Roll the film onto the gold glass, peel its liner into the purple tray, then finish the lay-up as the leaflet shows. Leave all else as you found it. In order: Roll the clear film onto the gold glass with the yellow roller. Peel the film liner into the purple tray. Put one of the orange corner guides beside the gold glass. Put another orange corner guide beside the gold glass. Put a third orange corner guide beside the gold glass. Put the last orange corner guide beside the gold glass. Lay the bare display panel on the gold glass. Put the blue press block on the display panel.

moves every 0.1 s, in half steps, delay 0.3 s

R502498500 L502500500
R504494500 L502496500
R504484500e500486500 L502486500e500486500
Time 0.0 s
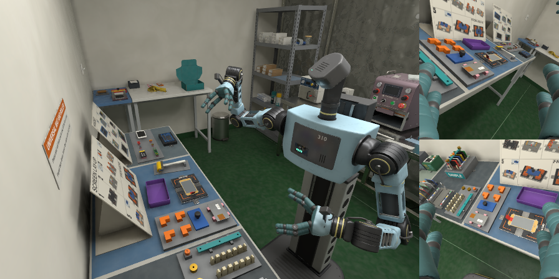C527 R508584500460550423425531559112t519434631i519566631m481566631r481434631e544626571 L562639397416507553546460579112t519566631i519434631m481434631r481566631e666670406

R504470500e500472500 L502470500e500470500
R502454500e500454500 L504452500e500454500
R502438500e498440500 L504438500e498446496
R504432500e496434500 L504432500e498442494
R504434500e496436500 L502434500e498442496
R504438500e498440500 L502440500e500442498
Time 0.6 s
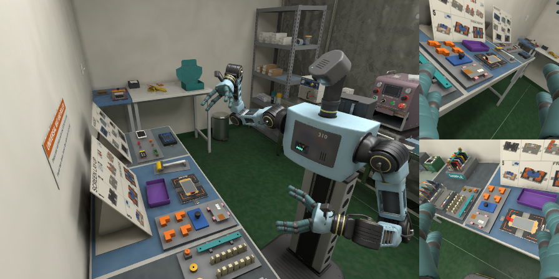C527 R508581500460550423425531559112t519434631i519566631m481566631r481434631e543622571 L562635397416507553546460579112t519566631i519434631m481434631r481566631e665666406

R502442500e500444500 L502442500e500444500
R502442500e500444500 L502444500e500444502
R504442500e500442500 L502442500e500444500
R504442500e500444500 L502444500e500444500
R504444500e500444500 L502444500e500444500
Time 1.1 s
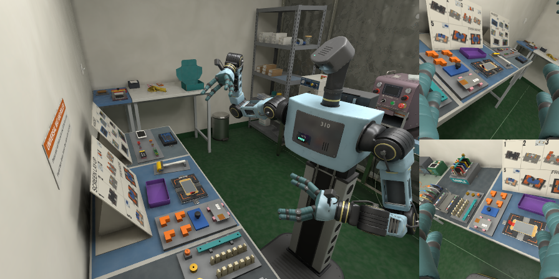C527 R508567500460550423425531559112t519434631i519566631m481566631r481434631e543608571 L562622397416507553546460579112t519566631i519434631m481434631r481566631e665653405

R504444500e500446500 L504444500e500444502
R502444500e500444500 L504444500e500444502
R502448500e502450500 L504448500e502444504
R502460500e506460500 L502460500e504448508
R504476500 L502476500
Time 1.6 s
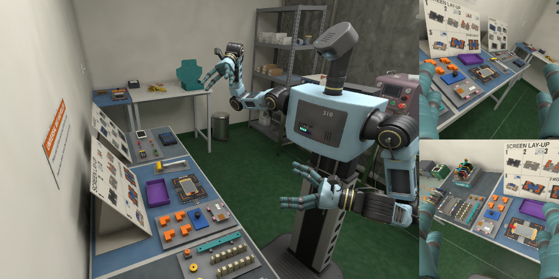C527 R508557500460550423425531559112t519434631i519566631m481566631r481434631e543599571 L562612398416507553546460579112t519566631i519434631m481434631r481566631e665644405

hold
hold
hold
hold
B501497499
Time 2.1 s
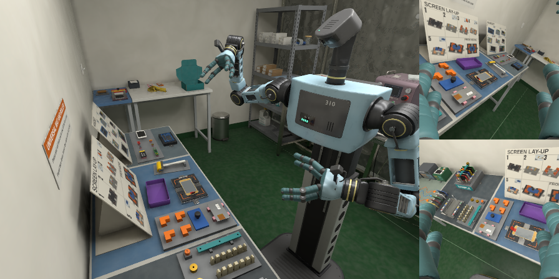C527 R508550501460550423425531559112t519434631i519566631m481566631r481434631e544592571 L562605398416507553546460579112t519566631i519434631m481434631r481566631e666635406

B505490494
B511478488
B517466482
B521456477
B524449473
B527444470
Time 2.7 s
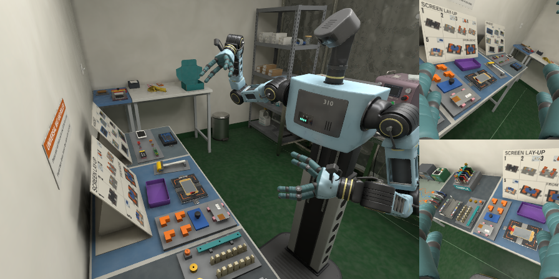C527 R506549504458550424426530560112t519434631i519566631m481566631r481434631e541592575 L558604400416506555548460578112t519566631i519434631m481434631r481566631e660635407

B528441468
B528441468
B526443470
B524449473
B521456476
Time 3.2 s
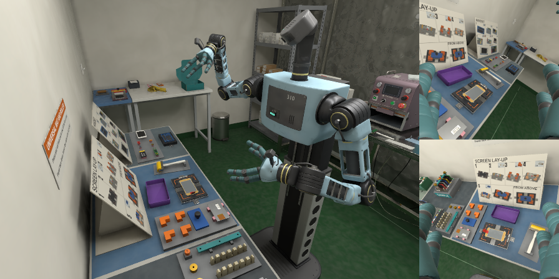C527 R478550534450550429434531568112t519434631i519566631m481566631r481434631e522592603 L519604425423507563556460573112t519566631i519434631m481434631r481566631e619635422

B517466481
B511477487
B505489494
hold
hold
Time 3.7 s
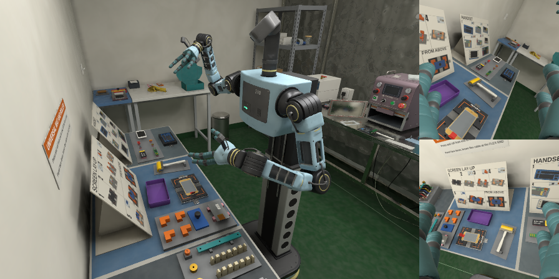C527 R461550560445550433439531573112t519434631i519566631m481566631r481434631e512591620 L494604447429507570562460568112t519566631i519434631m481434631r481566631e597635433

hold
hold
hold
hold
hold
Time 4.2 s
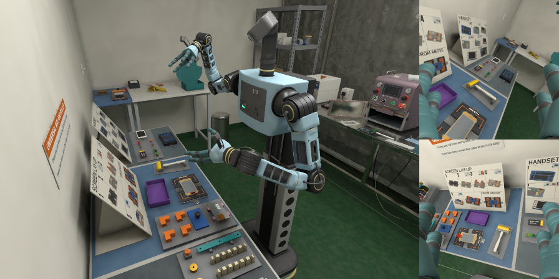C527 R461549561444550434440530574112t519434631i519566631m481566631r481434631e511591623 L492604449429507570563460567112t519566631i519434631m481434631r481566631e594635435

hold
hold
hold
hold
E504501
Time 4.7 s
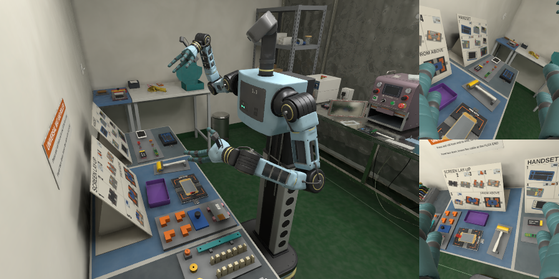C527 R460550562444550434440531574112t519434631i519566631m481566631r481434631e511592623 L491604449429507570563460567112t519566631i519434631m481434631r481566631e594635435

E524507
E555517
E589527
E612534
E617536
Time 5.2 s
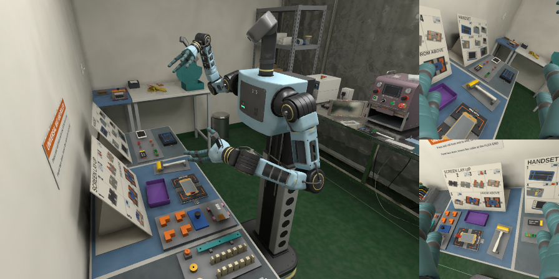C527 R460550562444550434440531574112t519434631i519566631m481566631r481434631e511592623 L491604449429507570563460567112t519566631i519434631m481434631r481566631e594635435

E603532
E571522
hold
hold
hold
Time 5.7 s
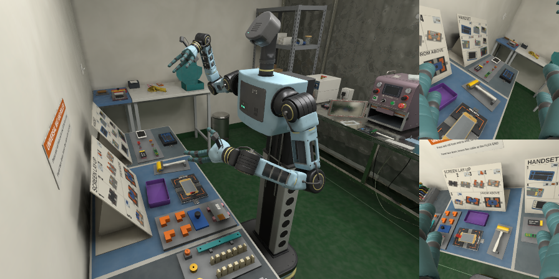C527 R460550562444550434440531574112t519434631i519566631m481566631r481434631e511592623 L491604449429507570563460567112t519566631i519434631m481434631r481566631e594635435

hold
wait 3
R503500497498500499500
R501502492493500495500
R499504482486500487500
R497508472476500476500
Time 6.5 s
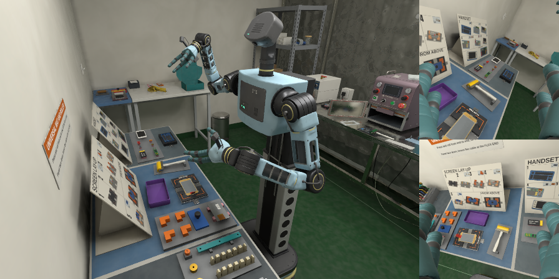C527 R460550562444550434440531574112t519434631i519566631m481566631r481434631e511592623 L491604449429507570563460567112t519566631i519434631m481434631r481566631e594635435

R496510459463500464500
R494514449450502450500e496520489
R493516438439502436500
R490516428429502418500
R492516420421502402500e499532487
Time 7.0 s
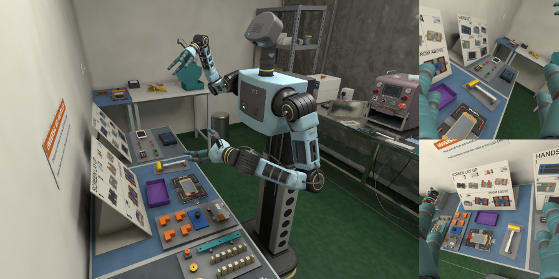C527 R460551558449548428444545570112t519434631i519566631m481566631r481434631e511592623 L491604449429507570563460567112t519566631i519434631m481434631r481566631e594635435

R491514415416502384500e498536484
R488512414410500366500e498542479
R481512415406498347500e500546476
R474514416403494328500e503548473
R465520421405490309500e505552469
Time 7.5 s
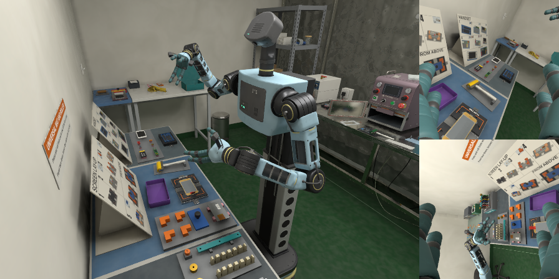C527 R458554544471531410486592536112t519434631i519566631m481566631r481434631e511598620 L491604449429507570563460567112t519566631i519434631m481434631r481566631e594635435

R454530425405482294500e506554467
R443546427404476281500e507556464
R432570426403470269500e511556461
R429600423404464261500e512556457
R433634414403460254500e515554456
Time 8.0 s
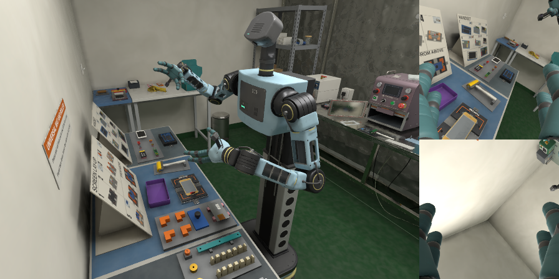C527 R452556527488489401585551484112t519434631i519566631m481566631r481434631e511607615 L491604449429507570563460567112t519566631i519434631m481434631r481566631e594635435

R446670404403458249500e515552456
R465700395401464249500e516548454
R485724395403478249500e516544454
R498726410413500265500e511538455
R500704445433526295500e503530460
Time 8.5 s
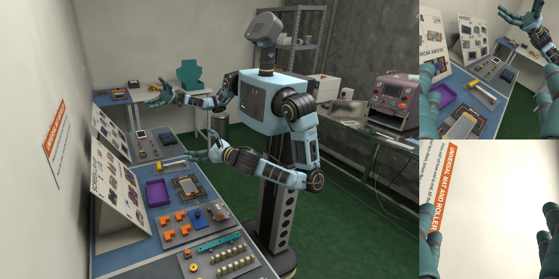C527 R438575512463462415542412522112t519434631i519566631m481566631r481434631e513618607 L491604449429507570563460567112t519566631i519434631m481434631r481566631e594635435

R496662489457548335500e493522466
R492624529480560371500e486514472
R493590556499564399500e483510475
R500570574510562417500e480508476
R513556580516558428500e480508476
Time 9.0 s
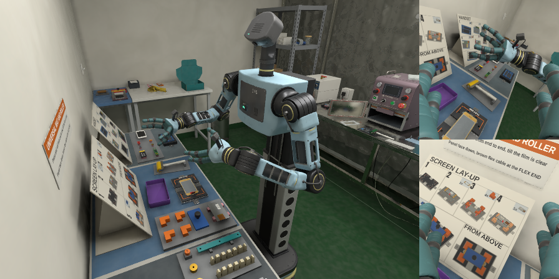C527 R433618498426509434434480572112t519434631i519566631m481566631r481434631e515627597 L491604449429507570563460567112t519566631i519434631m481434631r481566631e594635435

R526546579518552434500e480508476
R538540572519544438500e482508472
R550534561520534441500
R558528547521522443500
R562522534520510445500
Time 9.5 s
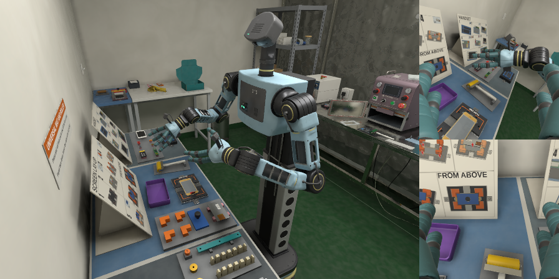C527 R434633512423554467464505593112t519434631i519566631m481566631r481434631e512628593 L491604449429507570563460567112t519566631i519434631m481434631r481566631e594635435

R561518520517500451500
R556512512515494456500
R548506506511492465500
R535502505507492475500
R523500502503494484500
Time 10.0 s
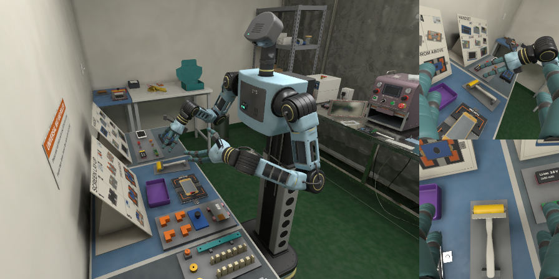C527 R445639520443580483477505597112t519434631i519566631m481566631r481434631e510629588 L491604449429507570563460567112t519566631i519434631m481434631r481566631e594635435

R513498501501496492500
hold
hold
hold
hold
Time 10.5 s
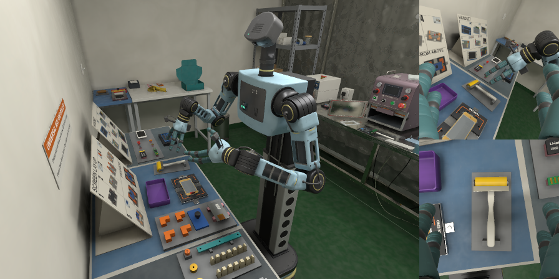C527 R452640520459590484473504596112t519434631i519566631m481566631r481434631e508630585 L491604449429507570563460567112t519566631i519434631m481434631r481566631e594635435

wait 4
L499494502504500500500
L496486505513498499500e501500498
L490474509525496498500e501498498
L484460511539492495500e503498497
L481446513553492493500e503498497
L475436511570492489500e504498495
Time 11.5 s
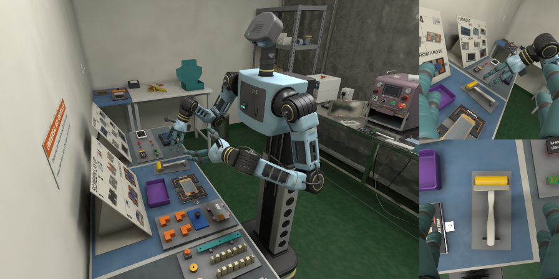C527 R452640520459590484473504596112t519434631i519566631m481566631r481434631e508630585 L491603450429505570562458566112t519566631i519434631m481434631r481566631e594635435

L473428506587492486500e504498495
L470426498603492480500e505498493
L468428488619494474500e507498494
L466438474635496468500e507498494
L462456462650500463500e509496495
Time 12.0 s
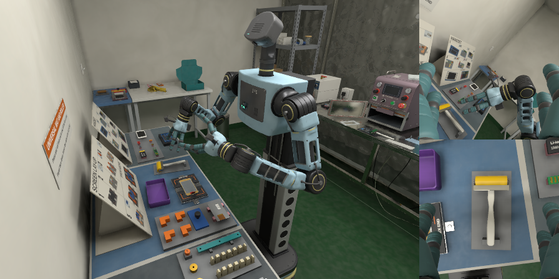C527 R452640521459590484473504596112t519434631i519566631m481566631r481434631e508630585 L485590451424478561554426540112t519566631i519434631m481434631r481566631e594635433

L457486448664500456500e509496495
L456522441675502450500
L457568439684500444500
L463616444691496438500e510494491
L477664459696488433500e510492487
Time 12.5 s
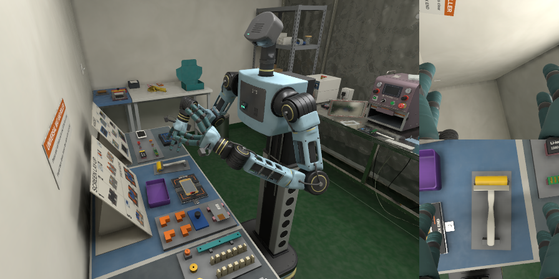C527 R452640520459590484473504596112t519434631i519566631m481566631r481434631e508630585 L478581444416455529534413463112t519566631i519434631m481434631r481566631e595634432

L498706471702476428500e508492482
L518722473710464431500e499492478
L530704467710452444500e488494473
L532666457706438460500e474494471
L530624452698424473500e465494469
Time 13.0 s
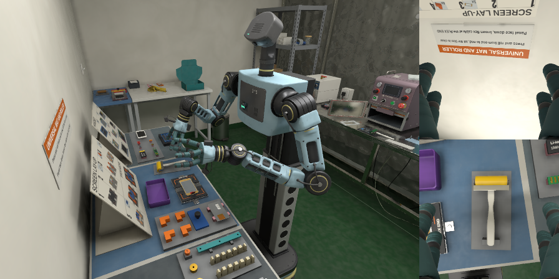C527 R452640521459590484473504596112t519434631i519566631m481566631r481434631e508630585 L471608433402492480519508402112t519566631i519434631m481434631r481566631e597633431

L529592454685414481500e461494470
L531570465674406483500e460494471
L534552478661402481500e462494472
L537536490648402478500e462492472
L540522498634404474500e466492474
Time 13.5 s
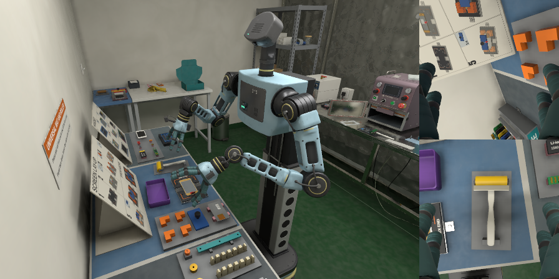C527 R452640520459590484473504596112t519434631i519566631m481566631r481434631e508630585 L477639424420553473555583499112t519566631i519434631m481434631r481566631e594632426

L541508505620408470500e467490475
L540496509606412468500e469490476
L539488511591418466500e472488474
L538482512579426465500e476488476
L536478512567436466500e478490480
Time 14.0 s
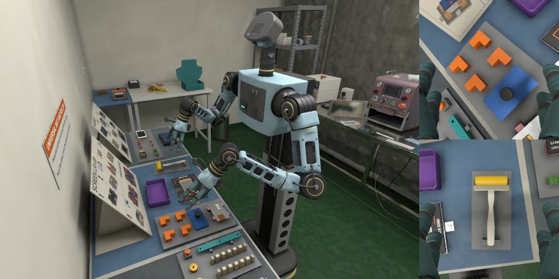C527 R452640520459590484473504596112t519434631i519566631m481566631r481434631e508630585 L485646423443582495531527591112t519566631i519434631m481434631r481566631e588630421

L533476510557446470500e481490483
L528478510547454473500e484492486
L525480509536462477500e486494487
L521484507528472482500e489494491
L515488505519482487500e492496492
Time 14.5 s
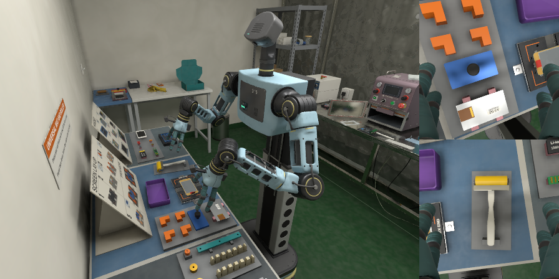C527 R452640520459590484473504596112t519434631i519566631m481566631r481434631e508630586 L493642426460590518482473595112t519566631i519434631m481434631r481566631e583628416

L509492504510490491500
hold
hold
L502498501
hold
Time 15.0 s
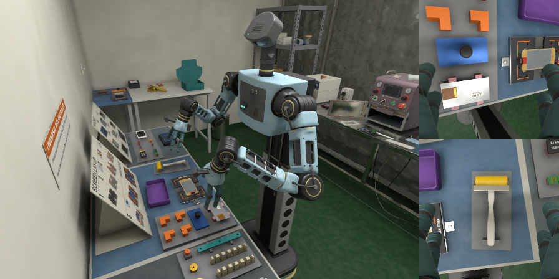C527 R452640520459590484473504596112t519434631i519566631m481566631r481434631e508630585 L495640427466591525467464587112t519566631i519434631m481434631r481566631e581627415

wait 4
L504498502
hold
hold
hold
R501500503501500498500t500501500i500499500m500499500r500501500
R499506502503500493500t500512500i500488500m500488500r500512500
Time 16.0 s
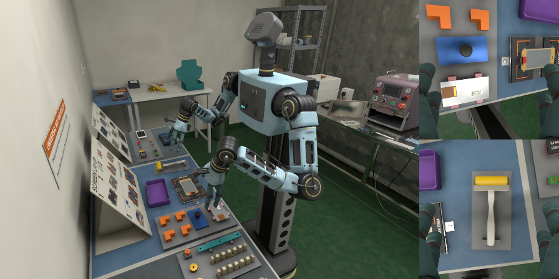C527 R452640520459590484473504596112t519434631i519566631m481566631r481434631e508630585 L496640427466591525466464587112t519566631i519434631m481434631r481566631e581627414

R494516499506500485500
R486534496510500472500t500511500i500489500m500489500r500511500
R479552493515500456500t500511499i500490499m500490499r500510499
R474570491521500443500t500511500i500489500m500489500r500511500e436484446
R470580489523500438500t500511500i500489500m500489500r500511500e421470450
R473576492521500443500t500512500i500488500m500488500r500512500e424462464
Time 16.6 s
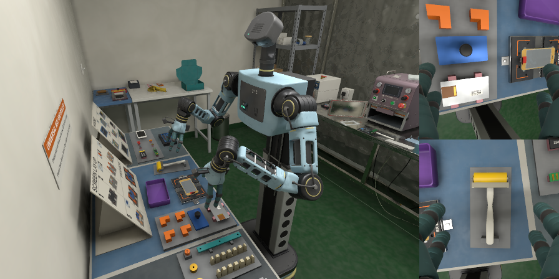C527 R451642520465593487473503596093t519446631i519555632m481555632r481445632e506630583 L496640427466591525466464587112t519566631i519434631m481434631r481566631e581627414

R479564497516500454500t500512500i500489500m500489500r500511500e437464474
R487546501508502471500t500512500i500489500m500489500r500511500e459472489
R493530501t500505500i500488500m500488500r500512500e475482498
R499516502t500505500i500495500m500495500r500505500
R500508500500500500500t500504500i500495500m500495500r500505500
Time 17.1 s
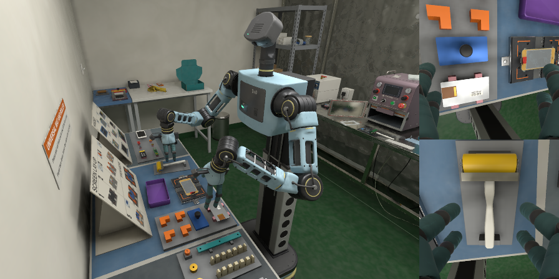C527 R446658518505600501473500596057t519465631i519538631m481538631r481462631e491624573 L495640427466591525466464587112t519566631i519434631m481434631r481566631e581627414

R502502501t500504499i500495499m500495499r500505499
Rt500510497i500484496m500485496r500515496
Rt500503499i500495499m500495499r500505499
Rt500498501i500501501m500501501r500499501
hold
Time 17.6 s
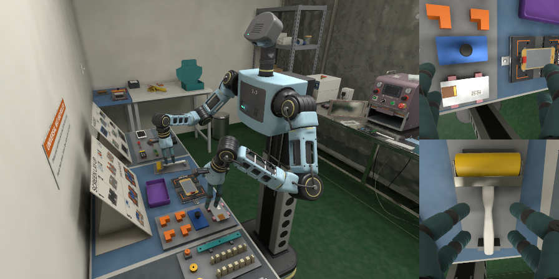C527 R445662519509600502474500597041t519472631i519529631m481529631r481471631e490623574 L496640427466591525466464587112t519566631i519434631m481434631r481566631e581627414

R502504501t500497501m500504501r500496501
R502508501i500502500e494494504
R502518501e494492508
R500526500e493490510
R502534501
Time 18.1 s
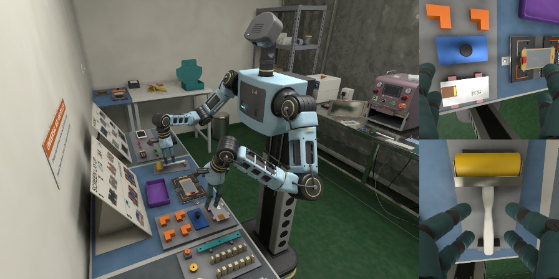C527 R445662519509600502474500597037t519473631i519526631m481526631r481474631e490623574 L496640427466591525466464587112t519566631i519434631m481434631r481566631e581627414

R502534501t500505500i500495500m500495500r500505500
R502528501
R502520501t500505500i500495500m500495500r500505500
R502512501t500505500i500495500m500495500r500505500
Rt500505500i500495500m500495500r500505500
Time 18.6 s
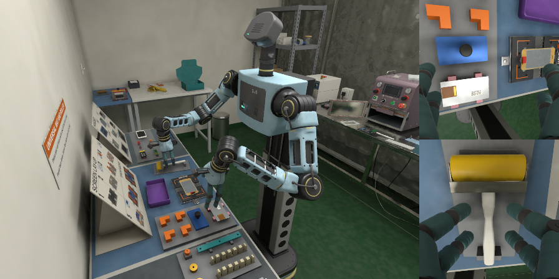C527 R445667518509600503474500597036t519474631i519526631m481526631r481474631e490622575 L496640427466591525466464587112t519566631i519434631m481434631r481566631e581627414

Rt500505500i500495500m500495500r500505500
Rt500505500i500495500m500495500r500505500
Rt500505500i500495500m500495500r500505500
Rt500505500i500495500m500495500r500505500
Rt500505500i500495500m500495500r500505500
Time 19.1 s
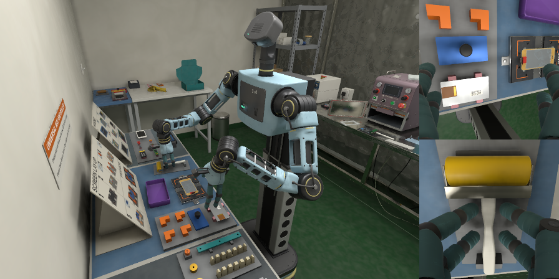C527 R445670518509600502474500597019t519483631i519518631m481518631r481482631e490622575 L496640427466591525466464587112t519566631i519434631m481434631r481566631e581627414

Rt500501500i500495500m500500499r500500499
Rt500505498i500492497m500491497r500509497
R502496501t500513494i500480490m500479490r500521490
R502490501t500521489i500470482m500469482r500532482
R503478499500496500500t500521488i500469481m500468481r500532481
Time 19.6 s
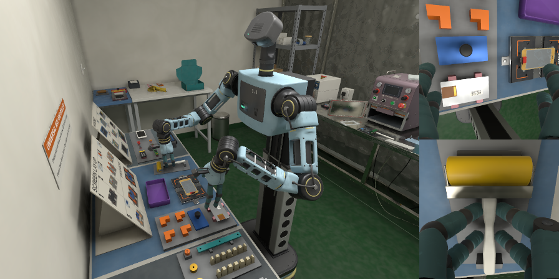C527 R445669518509600502474500597010t519487632i519514632m481515632r481485632e490622575 L496640427466591525466464587112t519566631i519434631m481434631r481566631e581627414

R503468497500492500500i500470481
R510458493501480498500t500520489e479482502
R515452487501466498500t500519490e469470506
R520452478501448498500e455454508
R527456473502432496500e448444508
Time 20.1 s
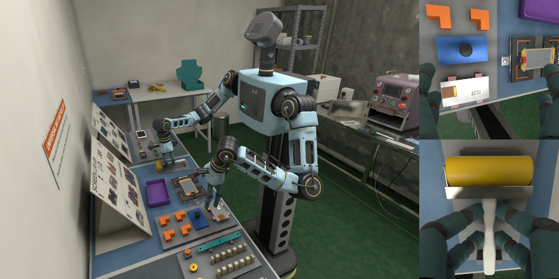C527 R446666518509600503472500596007t519489630i519512631m481513631r481487631e489622575 L496640427466591525466464587112t519566631i519434631m481434631r481566631e581627414

R531464470502422496500e446438503
R534472467502414495500e456450491
R535482465502412495500e467464481
R536490463504410495500e469468476
R536496463503410497500e475472473
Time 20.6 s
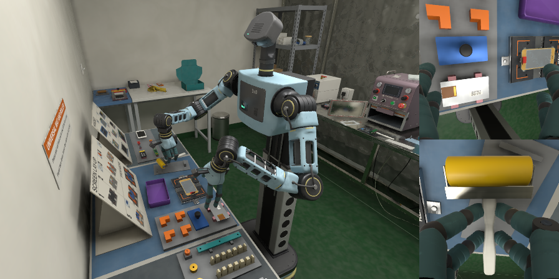C527 R450658513508599507436499577007t519489630i519512631m481513631r481487631e480612576 L496640427466591525466464587112t519566631i519434631m481434631r481566631e581627414

R536498463503412497500e480478471
R537502466503412497500
R538508464503412497500
R535516465503414499500
R534522467503420499500
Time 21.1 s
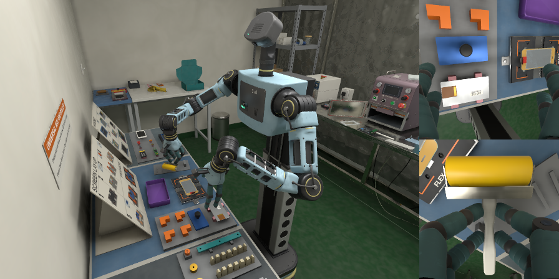C527 R456657506503599514404500526007t519489630i519512631m481513631r481487631e475607571 L496640427466591525466464587112t519566631i519434631m481434631r481566631e581627414

R529526474502432501500
R522526479502446501500
R516522488502464501500
R510516493500478500500
R505510498
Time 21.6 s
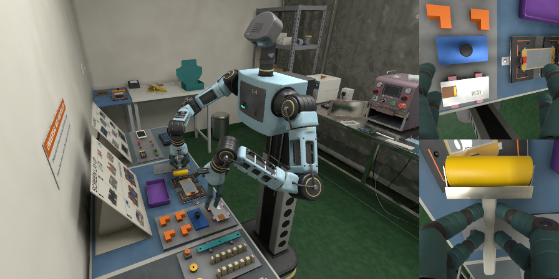C527 R462660500496599516403500476007t519489630i519512631m481513631r481487631e475607567 L496640427466591525466464587112t519566631i519434631m481434631r481566631e581627414

hold
hold
hold
hold
R502502501
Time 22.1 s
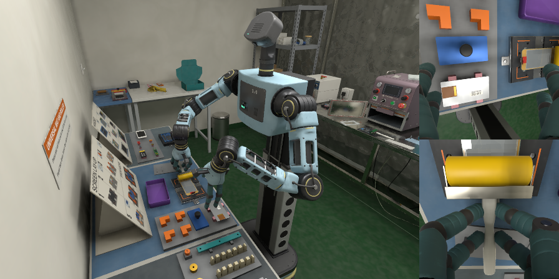C527 R464663498493598516408500460007t519489630i519512631m481513631r481487631e475608565 L496640427466591525466464587112t519566631i519434631m481434631r481566631e581627414

R502506501
R503514497
R505518493
R511518481
R518514469
R522508455
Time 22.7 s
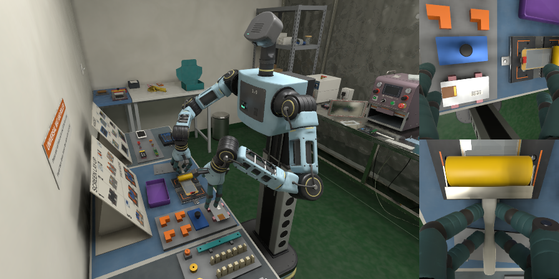C527 R464665497493598516408500460007t519489630i519512631m481513631r481487631e475608565 L496640427466591525466464587112t519566631i519434631m481434631r481566631e581627415

R526504446
R528504442
R528502440e506500437
R528502440
R528502442
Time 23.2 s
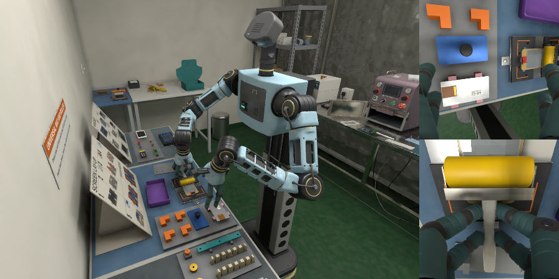C527 R467667490493599515408500460006t519489630i519511630m481513631r481487631e476610559 L496640427466591525466464587112t519566631i519434631m481434631r481566631e581627414

R525502448
R521502457
hold
R508502492
R499502513
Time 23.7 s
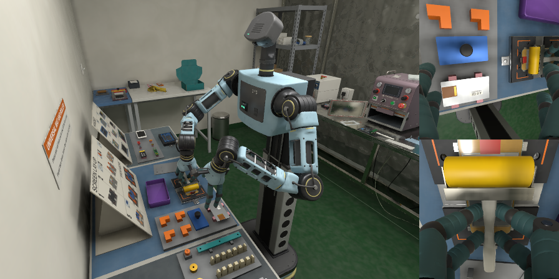C527 R473667478493599515408500460006t519489630i519511630m481513631r481487631e478610547 L496640427466591525466464587112t519566631i519434631m481434631r481566631e581627414

R492502529t500518491i500470481r500531481
R482502547
R477502558
R474502563
R475502566
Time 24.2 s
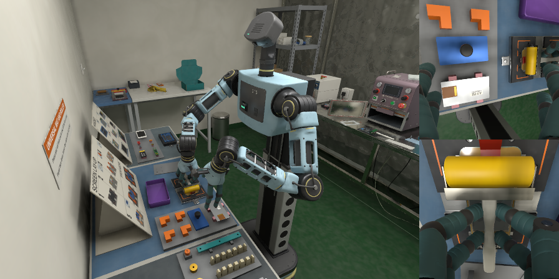C527 R473667478493599515408500460006t519489630i519512630m481513631r481487631e479610545 L496640427466591525466463587112t519566631i519434631m481434631r481566631e581627414

R475502567
R475502567
R474498565
R475494561
R478484556e491482546
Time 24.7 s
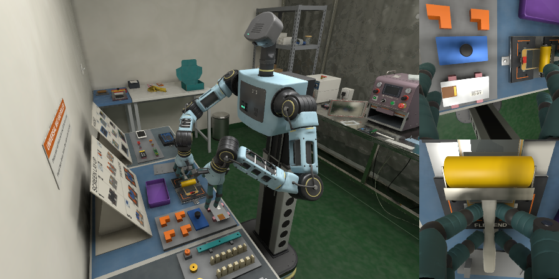C527 R467667490493599515408500460007t519489630i519511630m481513631r481487631e476610559 L496640427466591525466463587112t519566631i519434631m481434631r481566631e581627414

R481476548
R486474537
R490478528
R495484517
R498492510
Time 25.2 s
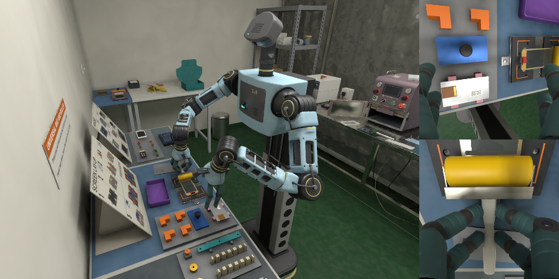C527 R463664500493599515408500460007t519489630i519511630m481513631r481487631e475608567 L496640427466591525466463587112t519566631i519434631m481434631r481566631e581627414

hold
R501498503
hold
hold
R500496504500508500500 Lt500488500i500512500m500512500r500488500
R497494507500518500500
